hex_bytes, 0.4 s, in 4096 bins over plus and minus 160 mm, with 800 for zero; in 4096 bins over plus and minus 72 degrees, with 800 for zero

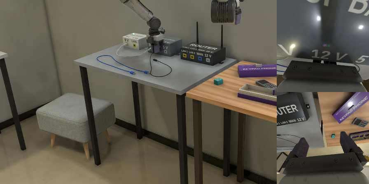R 418 473 1877, 0 100 0, 73 0 -68, 94. L 47 704 2204, 0 100 0, 72 0 -69, 10. Base. Camera 741, -3 40 91, 100 8 0

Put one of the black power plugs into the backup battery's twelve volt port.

8008008008008008000008887FD7F67FF814802FF5800800800
